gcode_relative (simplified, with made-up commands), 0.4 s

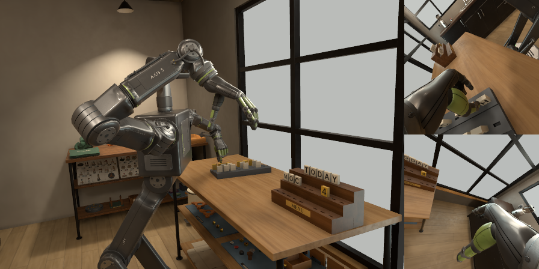R 302 -386 467, 0 0 -100, 100 0 0, 96, tips 15 -12 123, 21 106 124, 4 106 125, -13 107 122, -28 104 102. L 187 656 113, 3 -7 -100, -36 93 -8, 19, tips 15 -23 124, 15 -71 125, 7 -43 74, -10 -40 66, -21 -39 59. Base. Camera 325 -1188 566, -13 98 -15, 99 12 -6

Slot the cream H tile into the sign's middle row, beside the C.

T1 G91 G1 X0.3 Y0.0 Z-0.1
T2 G91 G1 X-2.2 Y3.4 Z-10.3 A-0.1 B0.1 C-0.6 S18.9
